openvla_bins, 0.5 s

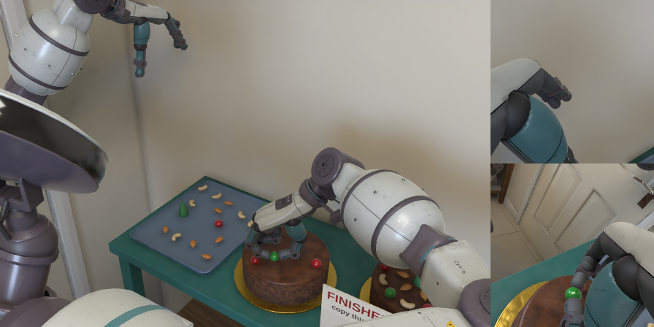R 62 207 1153, -3 85 53, -99 -8 7, 5, tips 24 39 133, 27 73 135, 9 55 81. L -209 -265 1293, 15 74 66, -63 58 -52, 119, tips 22 14 152, 30 -130 154, 6 -130 154. Camera 1726, -2 -86 -52

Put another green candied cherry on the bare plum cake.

143 142 119 130 120 124 0 128 128 128 128 128 128 128 128 128 128 128 128 128 128 128 255 128 128 128 128 128 128 128 128 128
